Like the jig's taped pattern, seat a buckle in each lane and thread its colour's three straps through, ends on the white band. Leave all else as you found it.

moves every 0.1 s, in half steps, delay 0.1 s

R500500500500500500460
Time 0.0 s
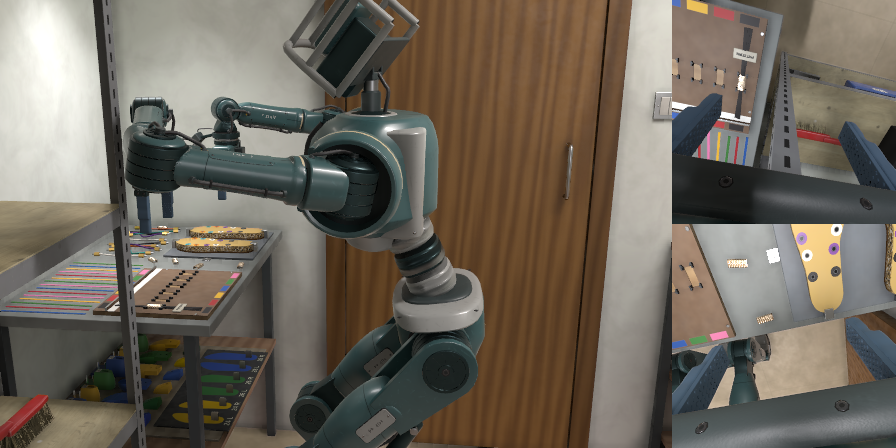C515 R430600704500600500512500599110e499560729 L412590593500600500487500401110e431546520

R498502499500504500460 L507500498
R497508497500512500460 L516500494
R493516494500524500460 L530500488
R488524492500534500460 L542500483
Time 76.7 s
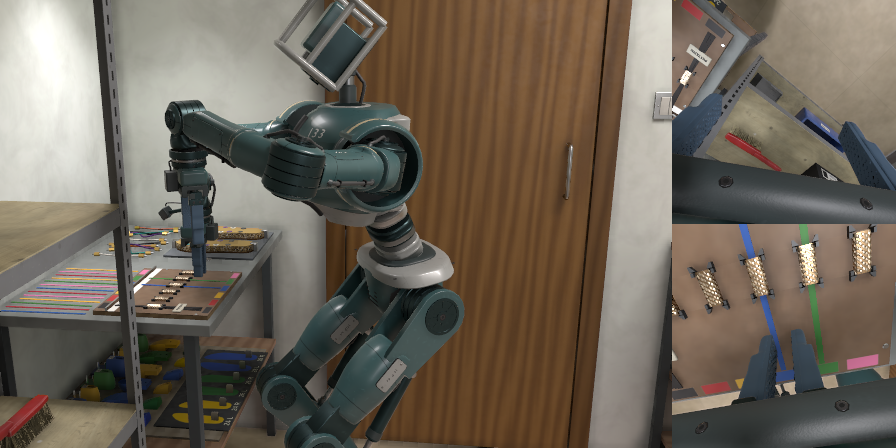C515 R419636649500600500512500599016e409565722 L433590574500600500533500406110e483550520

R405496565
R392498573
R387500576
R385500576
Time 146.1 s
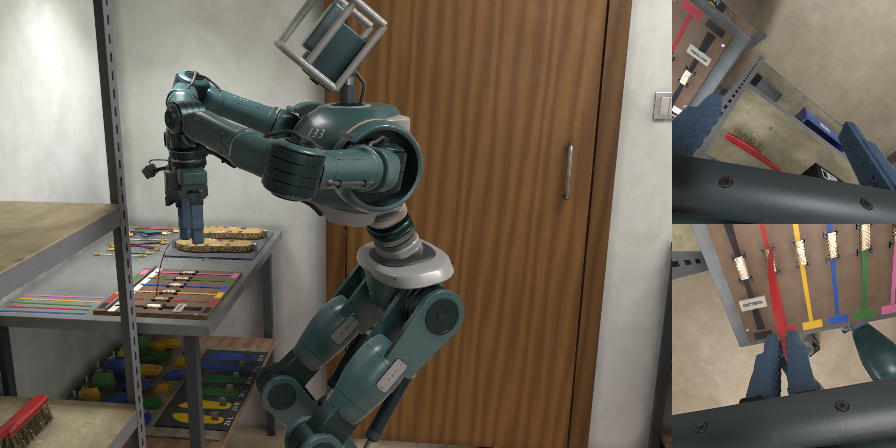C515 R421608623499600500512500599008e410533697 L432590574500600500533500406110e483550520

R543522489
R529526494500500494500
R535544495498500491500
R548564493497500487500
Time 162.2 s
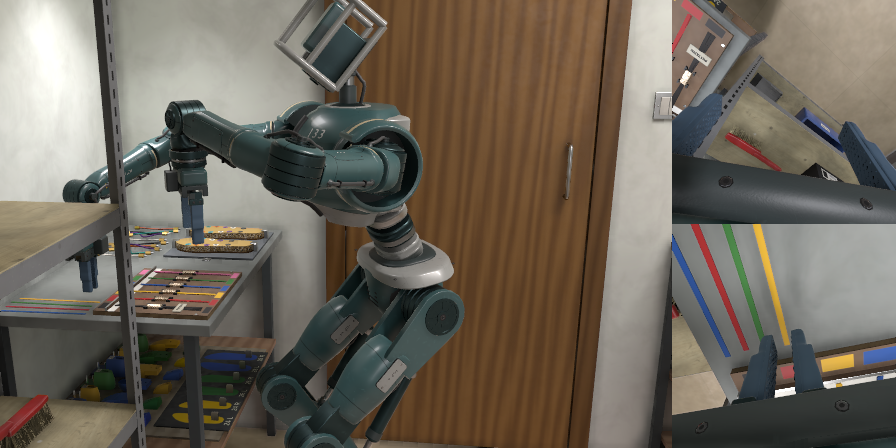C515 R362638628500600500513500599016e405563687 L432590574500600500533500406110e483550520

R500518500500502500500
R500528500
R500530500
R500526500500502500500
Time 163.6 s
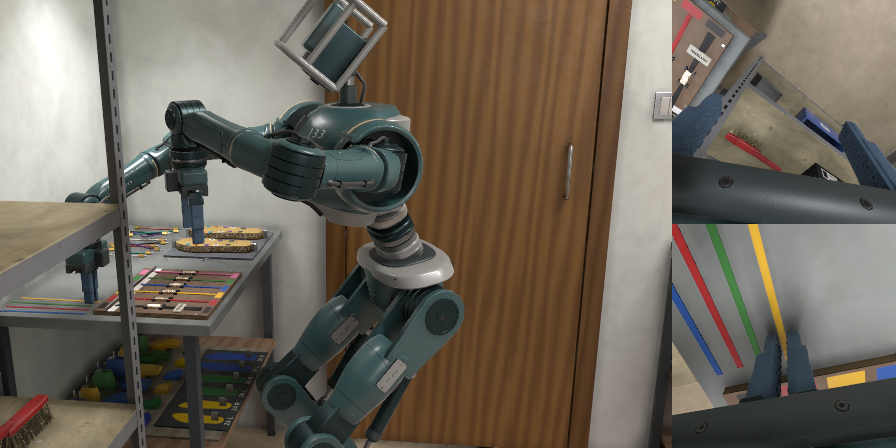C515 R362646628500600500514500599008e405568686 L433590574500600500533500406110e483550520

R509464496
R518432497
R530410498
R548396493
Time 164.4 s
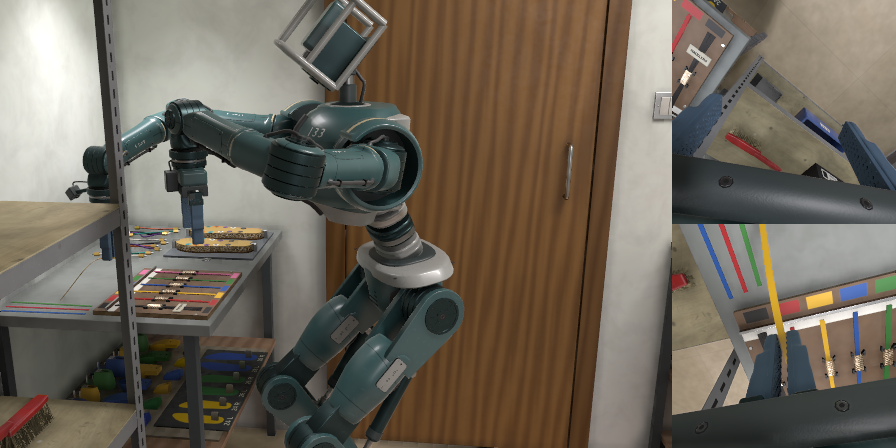C515 R377617626499600500514500599008e406549695 L433590574500600500533500406110e483550520

R618458508501498498500e514456533
R627478515e512468532
R628492519501498498500e509476526
R625502521e508482517
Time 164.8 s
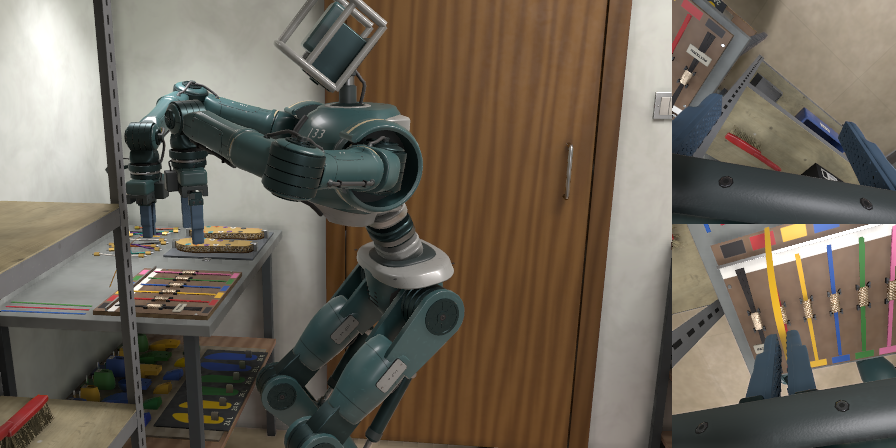C515 R401607628499600500514500599008e408539703 L433590574500600500533500406110e483550520

R617508519499498498500e507486506
R594514512499498496500
R569522505
R546524500500500494500
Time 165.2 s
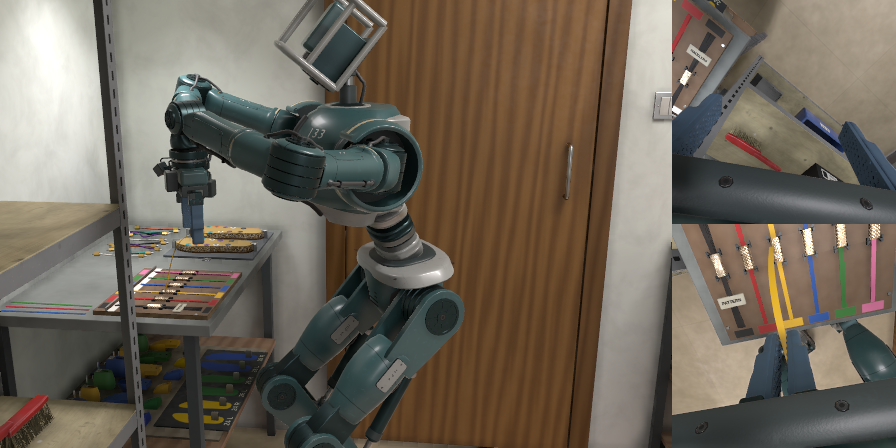C515 R424608632500600500512500599008e409536705 L433590574500600500533500406110e483550520

R532528497500500494500
R535544495498500491500
R548564493499500487500
R558580492499500483500
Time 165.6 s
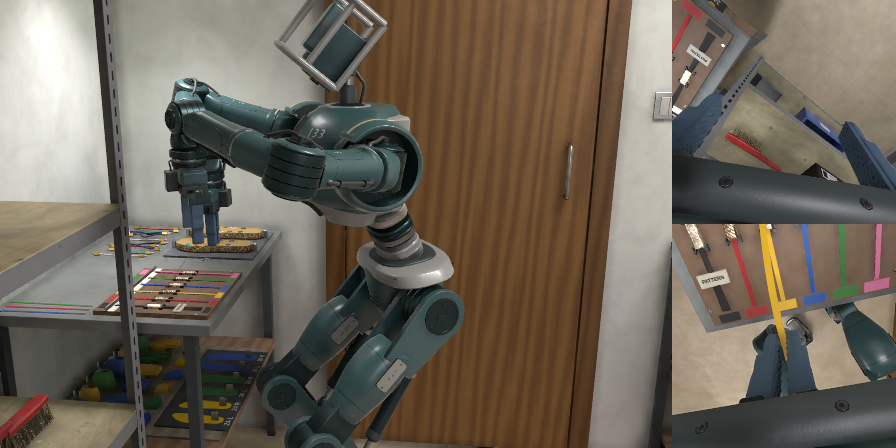C515 R433615632504600499512500599008e408539702 L433590574500600500533500406110e483550520

R560584492499500483500e486552467
R547568495497500487500
R530544496498500491500
R515522498
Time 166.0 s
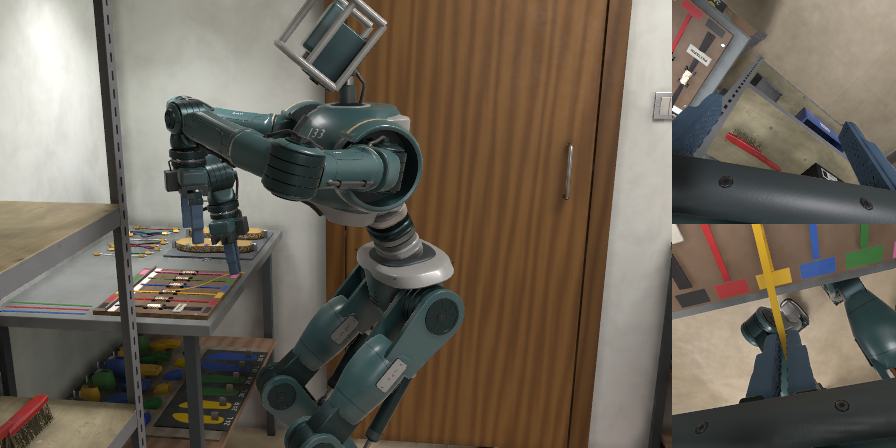C515 R445631631515599499512500599008e405549695 L432590574500600500533500406110e483550520

hold
hold
hold
R511504499
R526510497
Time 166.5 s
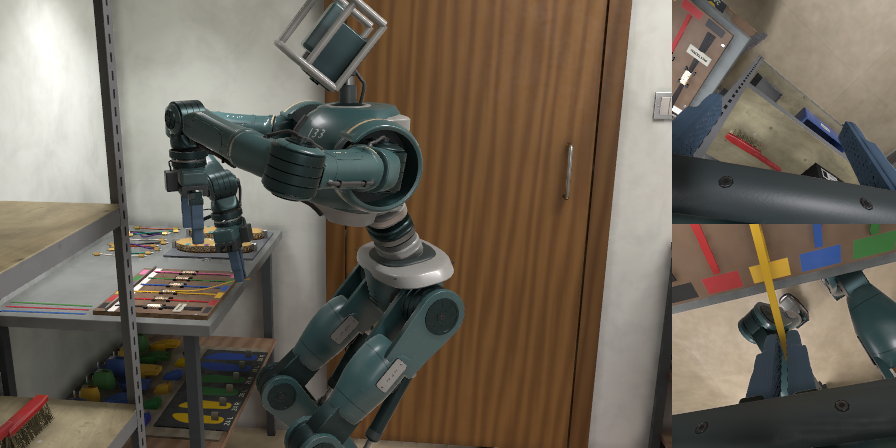C515 R447634630517599498512500599008e405552694 L433590574500600500533500406110e483550520

R535512495
R532512497500502500500
R517512499
R498510499499500502500
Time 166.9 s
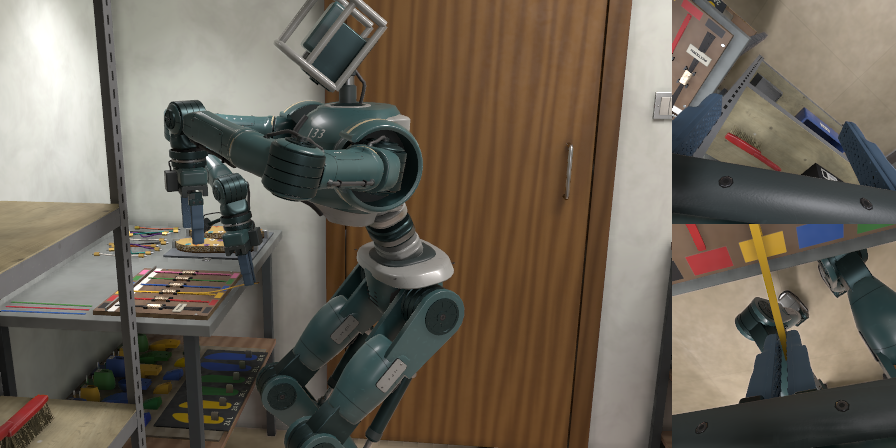C515 R452636630517599498513500599008e405553690 L433590574500600500533500406110e483550520

R485508502499500504500
R479508502501500504500
R470510504501500504500
R462512504500500506500
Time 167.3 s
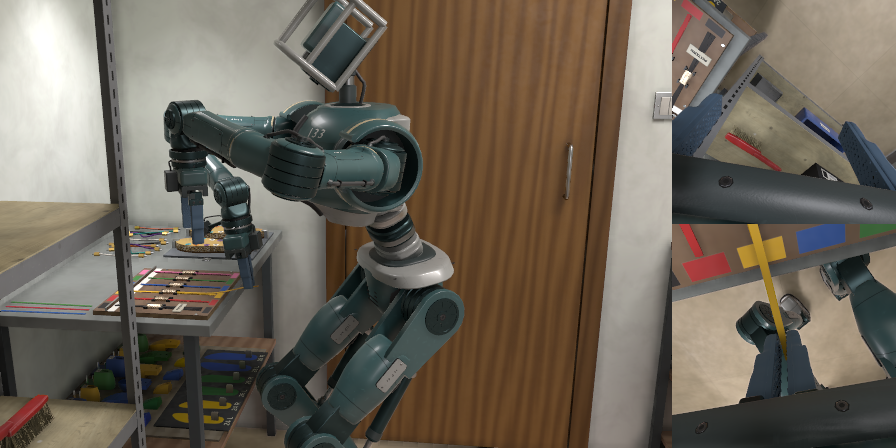C515 R451638630515599498513500599008e405554690 L433590574500600500533500406110e483550520

R450514507502500509500
R446514508502500509500e500492515
R450510507502500509500
R461506506500500506500
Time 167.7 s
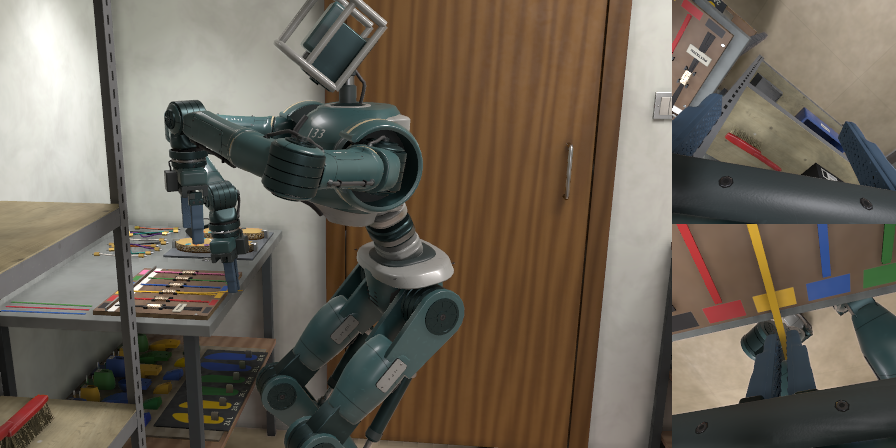C515 R441641631509600499513500599008e405554693 L433590574500600500533500406110e483550520

R457502505500500508500
R448504506502500509500
R446504508502500509500
R455502506502500509500
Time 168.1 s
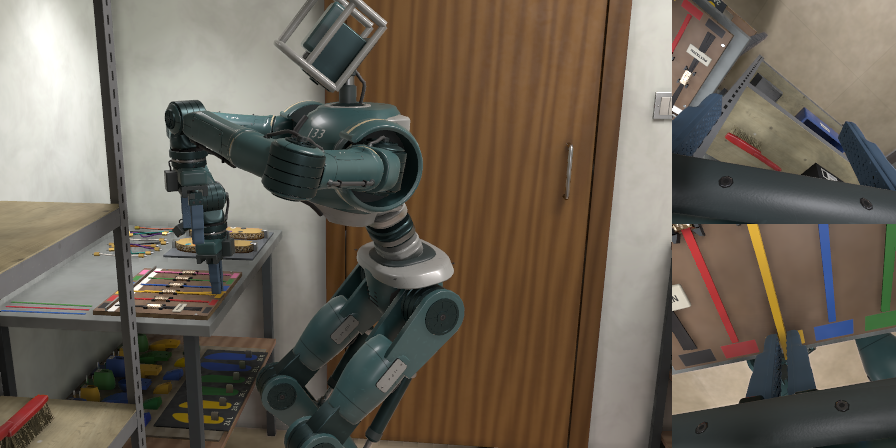C515 R431642632504600499513500599008e405553696 L433590574500600500533500406110e483550520

R474500503
hold
hold
R500500500
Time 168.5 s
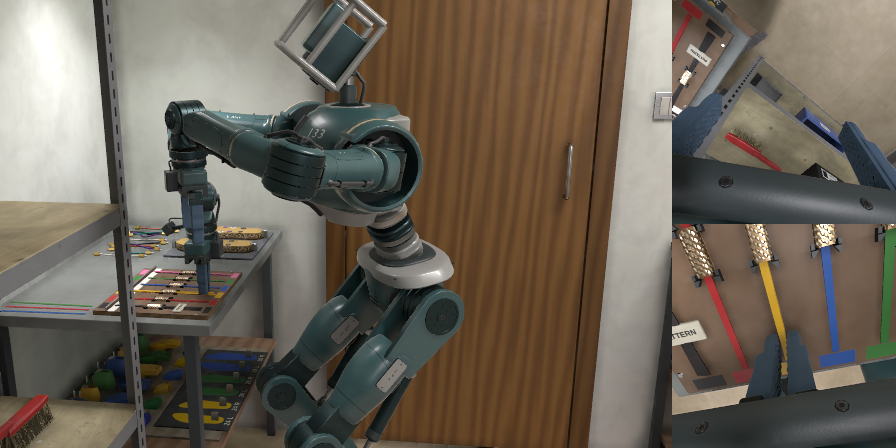C515 R425642633500600500513500599008e405552697 L432590574500600500533500406110e483550520

R500500500500500500508
hold
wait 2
R498498499
R485490500
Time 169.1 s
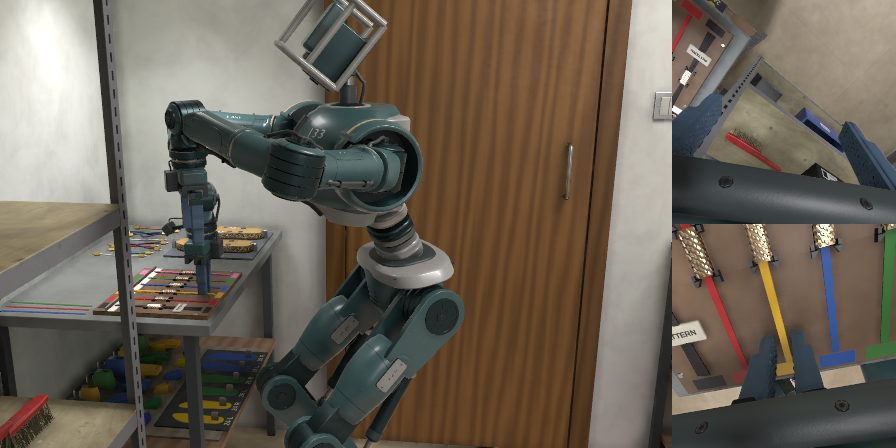C515 R425642633500600500513500599016e405552697 L433590574500600500533500406110e483550520

R472480503
R465474500
R464474494
R463480490
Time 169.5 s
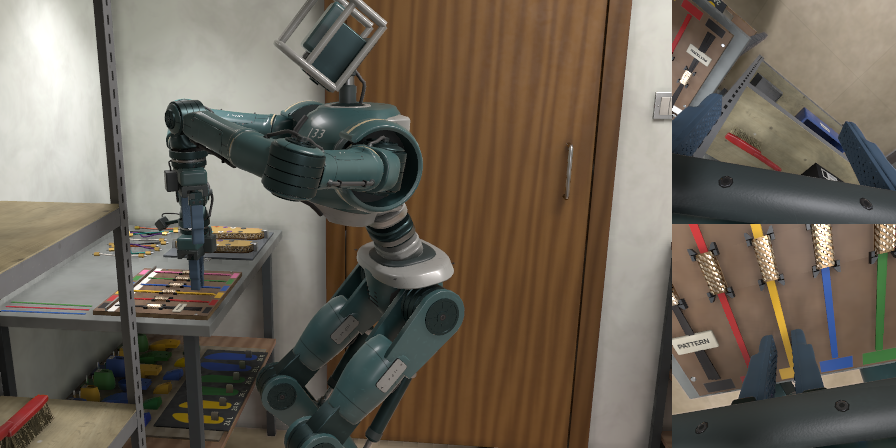C515 R420638633500600500513500599016e405550700 L432590574500600500533500406110e483550520

R457486490
R433492487
R407494484500502500500e499504489
R385498480e498510485
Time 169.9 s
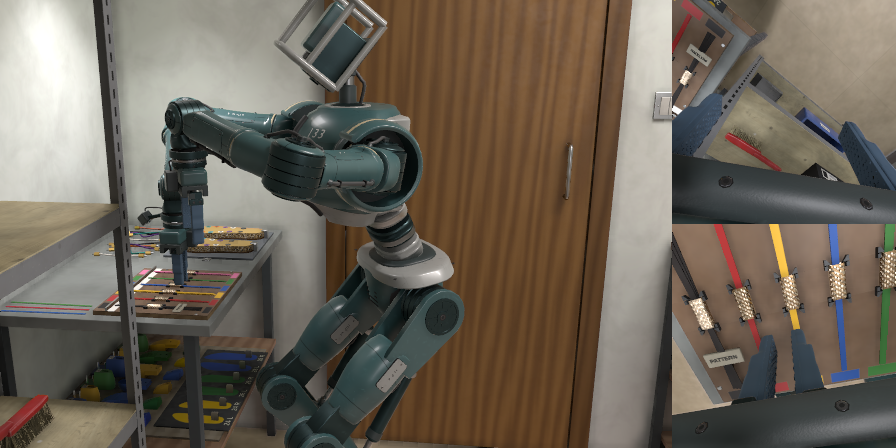C515 R410635631500600500513500599016e406550700 L433590574500600500533500406110e483550520

R374500481e497518474
R371502480
R371502480
R379508480
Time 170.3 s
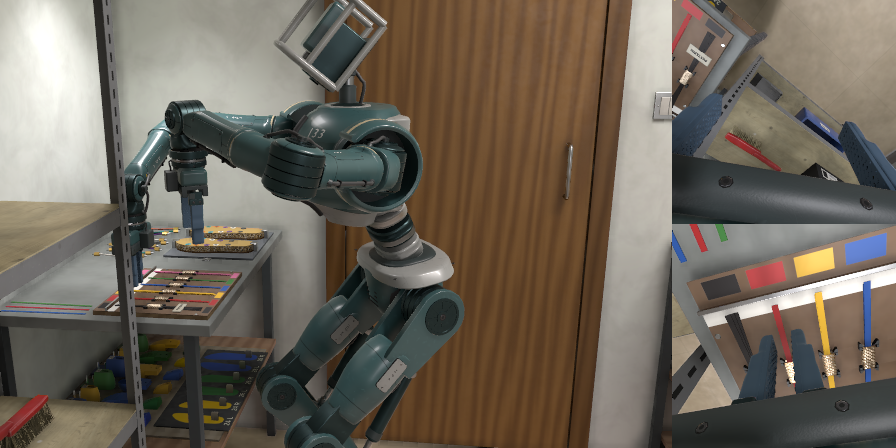C515 R385635626501600500514500599016e405554694 L432590574500600500533500406110e483550520

R390514484
R420518488
R450518492
R474512495
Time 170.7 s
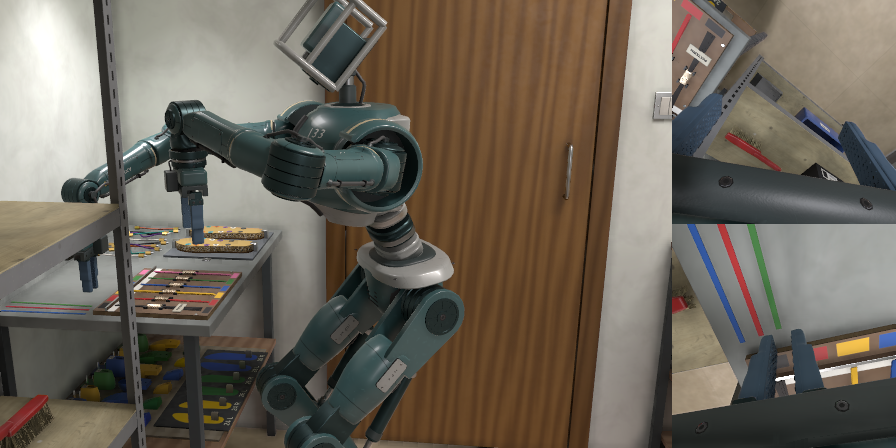C515 R363637623501600500514500599016e406562681 L432590574500600500533500406110e483550520

hold
hold
hold
R499512502
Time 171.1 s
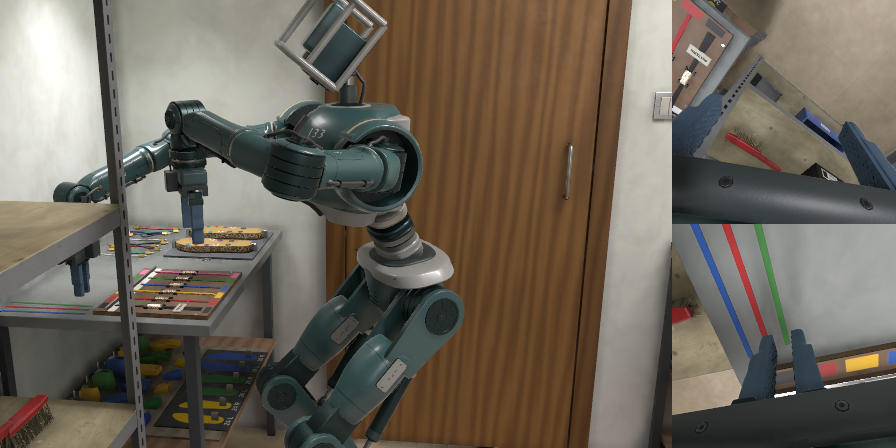C515 R359638622500600500513500599016e407565678 L433590574500600500533500406110e483550520

R499524502
R501530502
R502528501
R500522500
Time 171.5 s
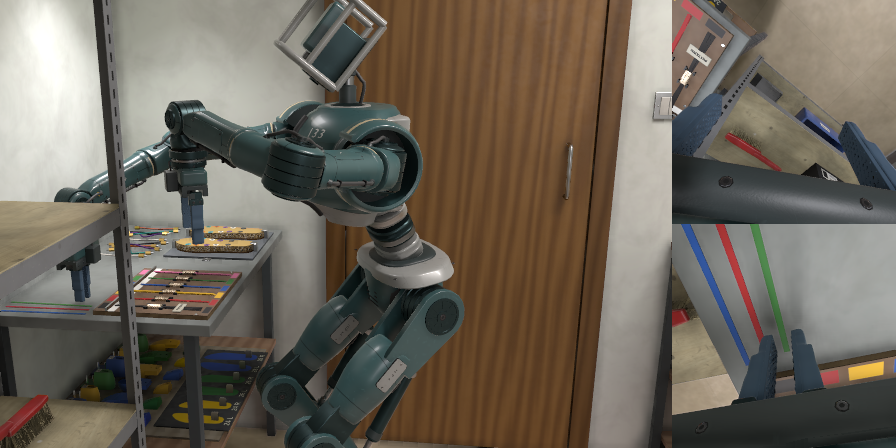C515 R359642622500600500514500599016e407567677 L432590574500600500533500406110e483550520

R500516500
R500508500
R500504500
R500504500500500500492
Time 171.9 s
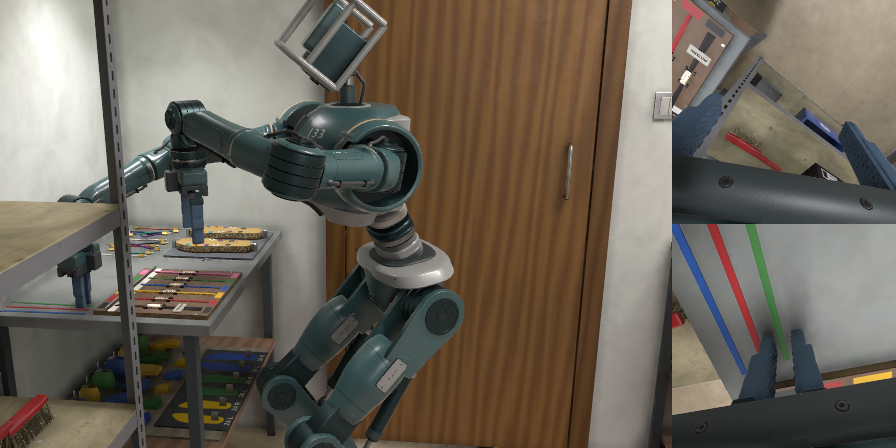C515 R359646622500600500514500599016e407569677 L433590574500600500533500406110e483550520

hold
hold
hold
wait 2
R503486497
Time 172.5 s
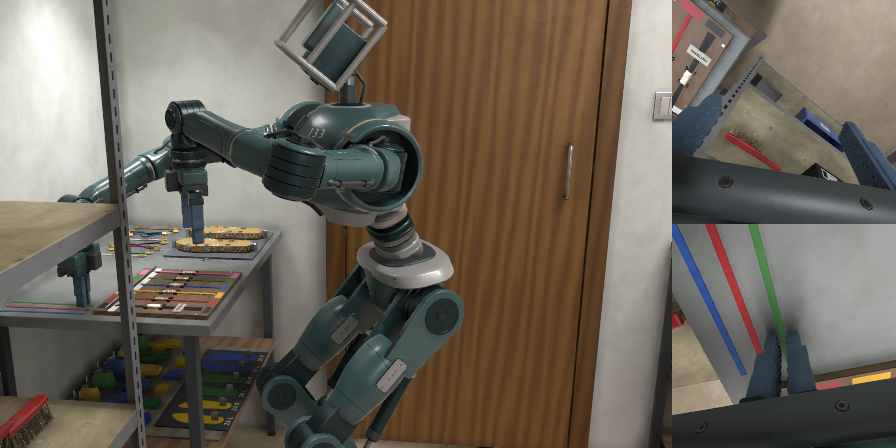C515 R359646623500600500514500599008e407569677 L433590574500600500533500406110e483550520

R509466496
R517430499
R530408498
R550396493e496420536
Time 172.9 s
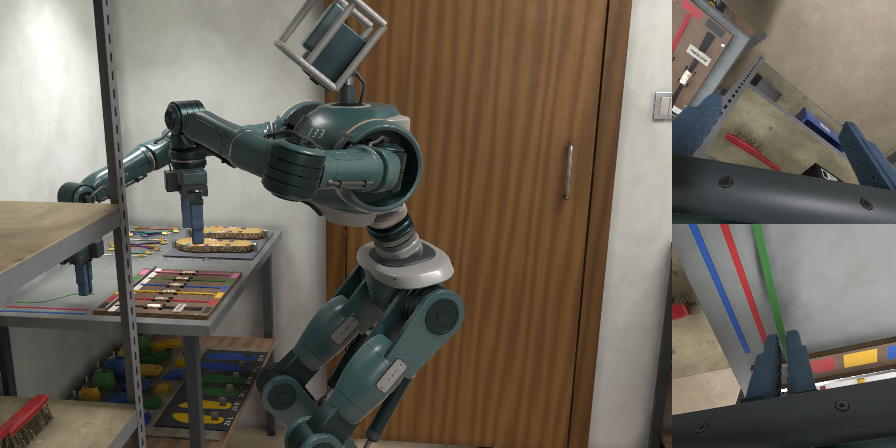C515 R362636622500600500514500599008e406564680 L432590574500600500533500406110e483550520

R569398490e501422540
R582402496e506428545
R592412507e509436550
R600432528499500496500e511446565
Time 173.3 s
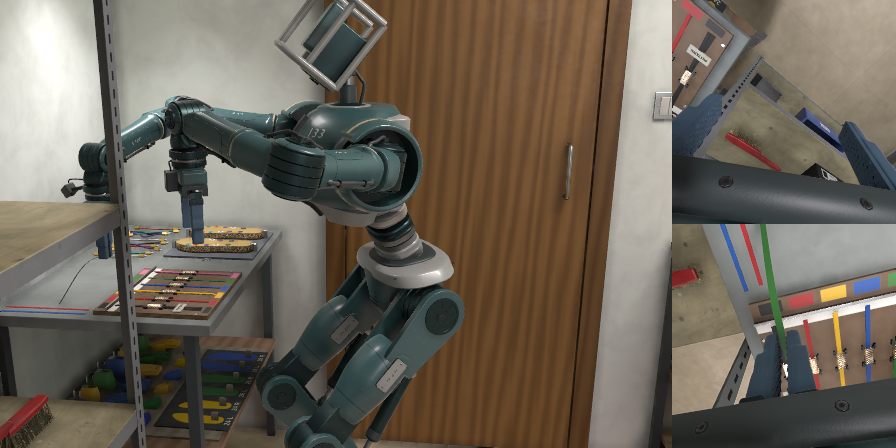C515 R377615622499600500514500599008e406548689 L432590574500600500533500406110e483550520

R605456548e512458576
R608478568499500496500e515470585
R607492576500498494500e519482588
R606500580e521490587
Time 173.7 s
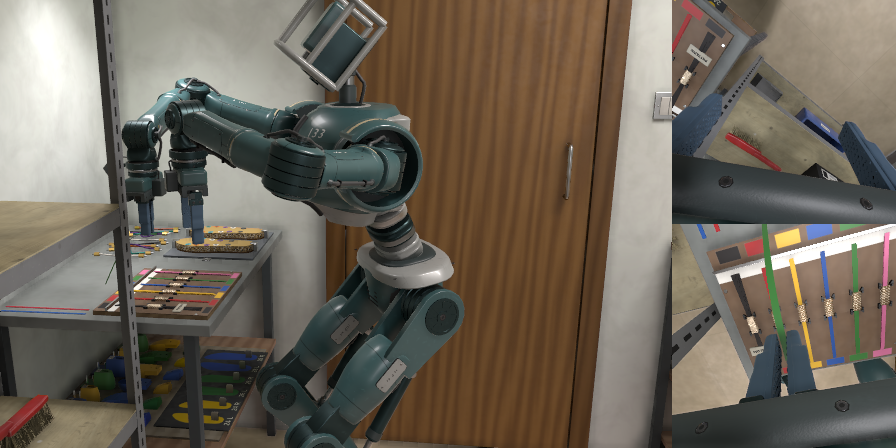C515 R399606633501600499513501599008e409538704 L433590574500600500533500406110e483550520

R604500579502500494500e523496581
R603500577502500494500e526496576
R596504571500498494500e527502568
R582512554500498494500e519508549
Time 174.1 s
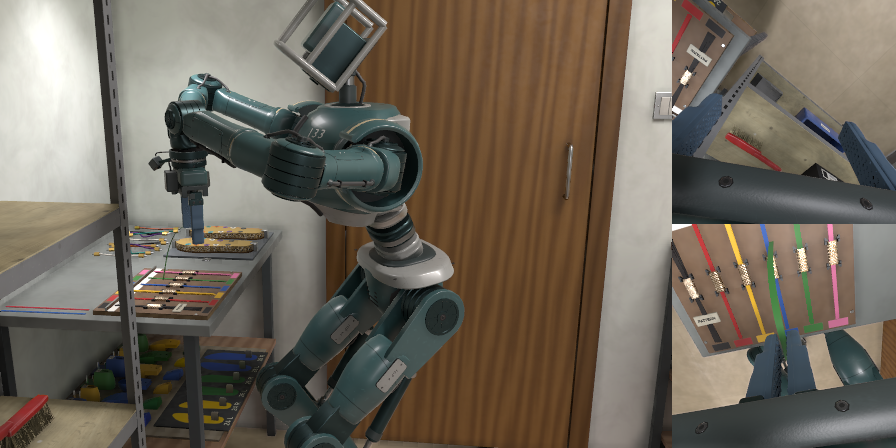C515 R420606649504600499513500599008e414536722 L433590574500600500533500406110e483550520

R564520532500500492500e509510527
R544524513500500492500
R531526502500500492500
R537542496499500487500
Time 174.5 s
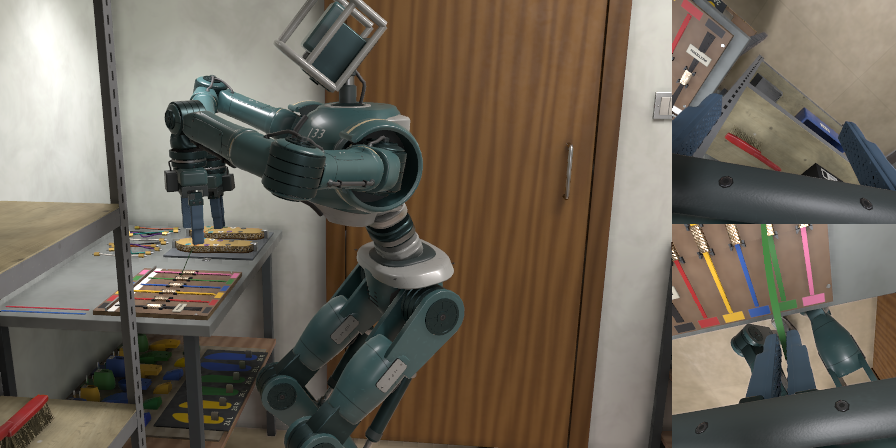C515 R432610655508600499512500599008e416538729 L433590574500600500533500406110e483550520

R550562493497500481500
R558578492496500476500
R560582492496500476500e478552475
R550566493497500481500e483544479
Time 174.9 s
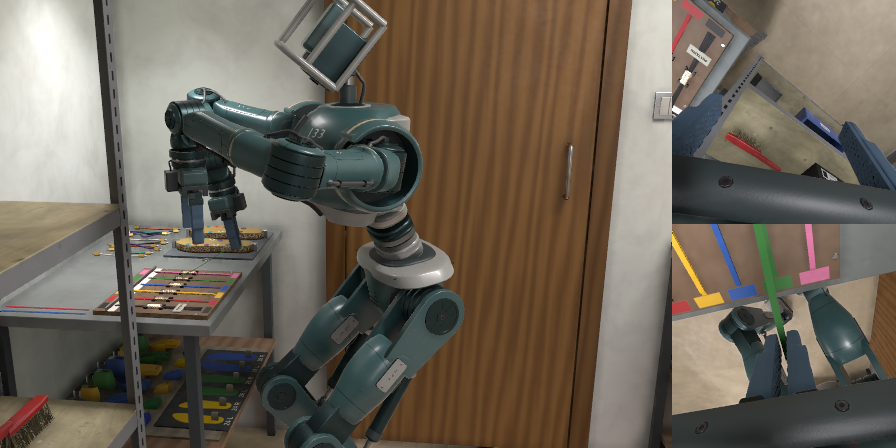C515 R443624654523597497512500599008e412546726 L432590574500600500533500406110e483550520

R533544495497500487500e490530485
R515520498
R504506499
hold
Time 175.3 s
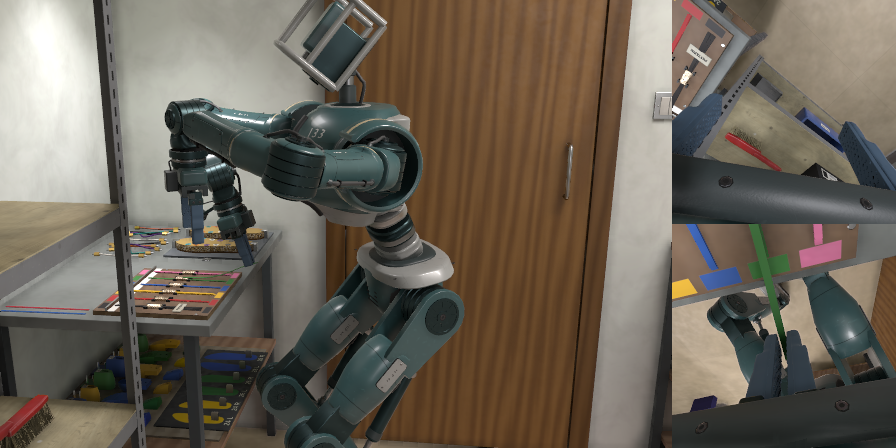C515 R449632653530595496512500599008e410552722 L432590574500600500533500406110e483550520

hold
R511504499
R524510496
R535514495
R532512497
